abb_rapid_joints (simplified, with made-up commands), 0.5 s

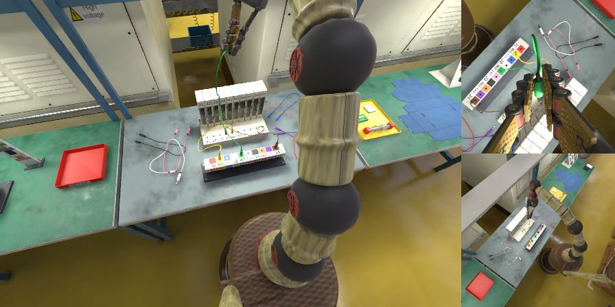R joints 7 18 16 51 24 108 43, 620 32 585, -17 41 -90, 73 66 17, 12. Torso joints 247. Base. Camera 45 175 923, 50 -12 -86, -23 -97 0
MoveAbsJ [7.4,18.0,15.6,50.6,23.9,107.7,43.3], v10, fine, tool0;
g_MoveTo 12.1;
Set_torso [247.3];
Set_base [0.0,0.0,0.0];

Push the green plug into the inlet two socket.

MoveAbsJ [18.6,21.0,22.4,58.3,38.6,97.8,52.9], v300, fine, tool0;
g_MoveTo 7.0;
Set_base [0.1,-0.1,0.0];
